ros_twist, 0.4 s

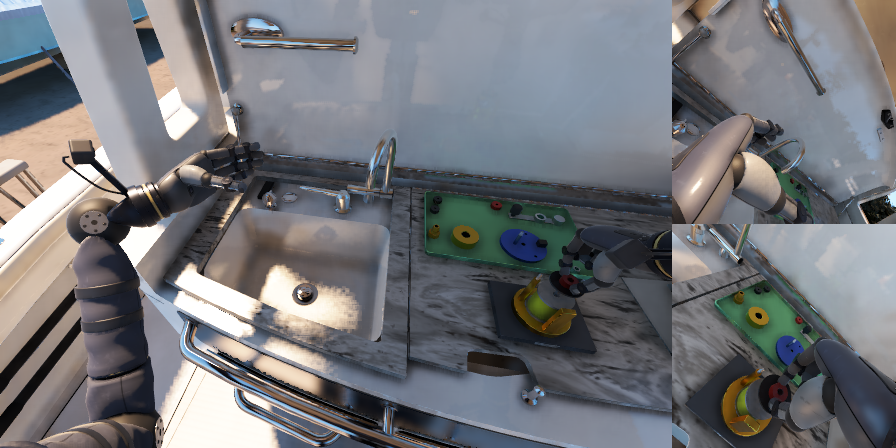R 454 -338 130, -1 0 -100, 99 13 0, 9, tips 15 30 124, 15 63 125, 7 45 63, -10 43 56, -22 42 51. L 519 204 256, 14 -99 7, -99 -13 7, 96, tips 15 12 123, 21 -106 124, 4 -106 125, -13 -107 122, -28 -104 102. Base. Camera 130 10 543, 69 9 -72, 12 -99 0

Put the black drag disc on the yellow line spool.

right_twist: {linear: {x: -0.001, y: 0.001, z: -0.007}, angular: {x: -0.02, y: 0.00, z: -0.02}}
right_gripper: {position: 0.000}
right_thumb: {thumb_x: 0.000, thumb_y: 0.000, thumb_z: 0.000}
right_index: {index_x: 0.000, index_y: 0.000, index_z: 0.000}
right_middle: {middle_x: 0.000, middle_y: 0.000, middle_z: 0.000}
right_ring: {ring_x: 0.000, ring_y: 0.000, ring_z: 0.000}
right_little: {little_x: 0.000, little_y: 0.000, little_z: 0.000}
left_twist: {linear: {x: 0.000, y: 0.000, z: 0.000}, angular: {x: 0.00, y: 0.00, z: 0.00}}
left_gripper: {position: 0.096}
left_thumb: {thumb_x: 0.000, thumb_y: 0.000, thumb_z: 0.000}
left_index: {index_x: 0.000, index_y: 0.000, index_z: 0.000}
left_middle: {middle_x: 0.000, middle_y: 0.000, middle_z: 0.000}
left_ring: {ring_x: 0.000, ring_y: 0.000, ring_z: 0.000}
left_little: {little_x: 0.000, little_y: 0.000, little_z: 0.000}
cmd_vel: {linear: {x: 0.000, y: 0.000}, angular: {z: 0.000}}
